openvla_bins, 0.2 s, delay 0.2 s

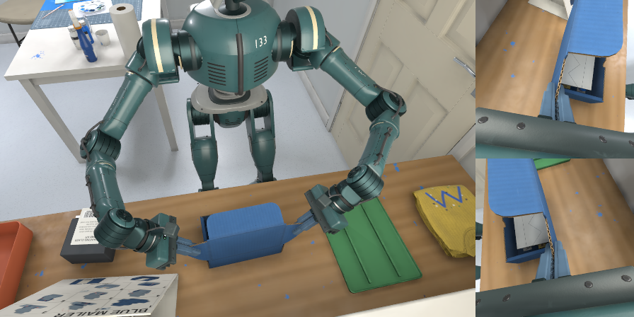R -106 224 693, 67 41 62, 14 76 -64, 2. L 153 181 730, -63 62 47, -27 -74 61, 2. Base. Camera 1576, 0 -62 -79

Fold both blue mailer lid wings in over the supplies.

130 123 132 128 159 165 0 124 124 131 128 98 91 0 128 128 128
